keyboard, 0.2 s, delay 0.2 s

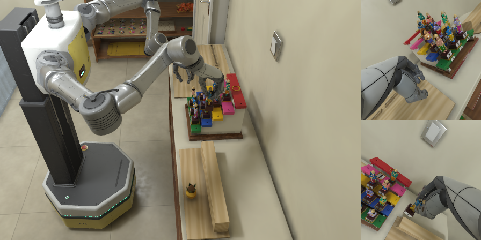R 122 734 935, 0 100 0, 100 0 6, 8, tips 17 39 134, 25 64 135, 6 61 136, -11 57 131. L 34 944 1312, 20 98 -7, -92 21 34, 27, tips 15 -29 134, 25 -72 135, 6 -73 135, -11 -73 131. Base. Camera 1045, 1 68 73, 100 -1 0

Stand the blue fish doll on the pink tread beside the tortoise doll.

R> d17 r23 w35 k1 x8 L> x1
